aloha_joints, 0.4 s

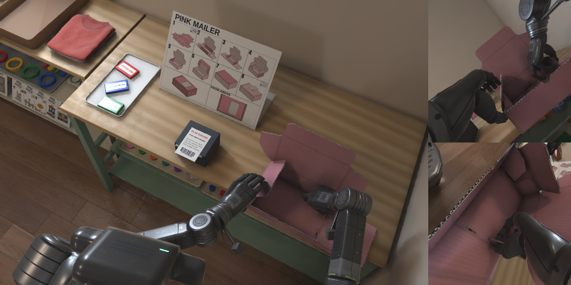R joints 44 20 -26 63 49 -77 -77, 582 -224 763, 23 -28 -93, 14 96 -25, 24, tips 10 29 124, 19 41 116, 6 95 121, -10 39 104, -28 74 109. L joints 16 13 -48 102 -43 -40 58, 502 -17 836, 68 -16 -71, -67 24 -70, 68, tips 7 -5 123, 20 -90 125, 4 -86 125, -12 -84 122, -27 -86 109. Torso joints 295. Base. Camera -14 -135 1924, 48 25 -84, 47 -88 1
[0.272, 0.221, -0.843, 1.776, -0.750, -0.689, 1.013, 0.70, 0.007, -0.005, 0.123, 0.020, -0.090, 0.125, 0.004, -0.086, 0.125, -0.012, -0.084, 0.122, -0.027, -0.086, 0.109, 0.765, 0.345, -0.446, 1.100, 0.851, -1.339, -1.349, 0.25, 0.010, 0.029, 0.124, 0.019, 0.041, 0.116, 0.006, 0.095, 0.121, -0.010, 0.039, 0.104, -0.028, 0.074, 0.109, 0.295, 0.000, 0.000, 0.000]

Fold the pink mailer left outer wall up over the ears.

[0.405, 0.306, -0.917, 1.879, -0.343, -0.914, 0.757, 0.98, 0.016, 0.009, 0.124, 0.021, -0.101, 0.125, 0.004, -0.101, 0.125, -0.012, -0.102, 0.121, -0.027, -0.099, 0.105, 0.768, 0.337, -0.457, 1.057, 0.847, -1.339, -1.361, 0.09, 0.012, 0.044, 0.121, 0.020, 0.037, 0.113, 0.009, 0.107, 0.122, -0.010, 0.036, 0.103, -0.027, 0.073, 0.109, 0.295, 0.000, 0.000, 0.000]
